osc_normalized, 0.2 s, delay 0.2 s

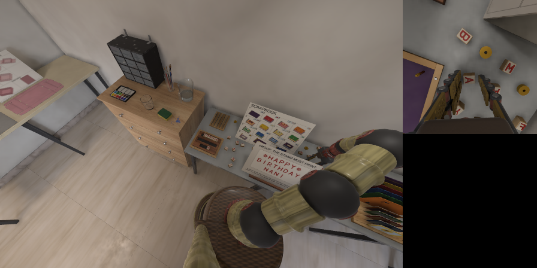R 435 -534 33, 0 0 -100, 100 9 0, 38. Base. Camera 44 191 961, 50 6 -86, 12 -99 0

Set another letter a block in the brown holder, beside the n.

[0.000, 0.000, 0.000, 0.000, 0.000, 0.000, 0.69, 0.000, 0.000, 0.000]
